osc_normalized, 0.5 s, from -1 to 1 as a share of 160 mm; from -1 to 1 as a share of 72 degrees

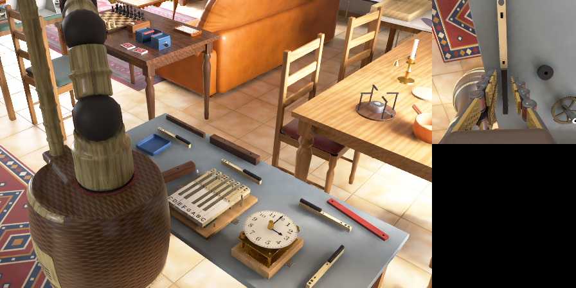R 208 445 39, 0 0 -100, 100 2 0, 25. Base. Camera -385 -969 1095, 54 64 -54, 77 -64 2

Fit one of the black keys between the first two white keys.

[0.000, 0.000, 0.000, 0.000, 0.000, 0.000, 1.00, 0.000, 0.000, 0.000]
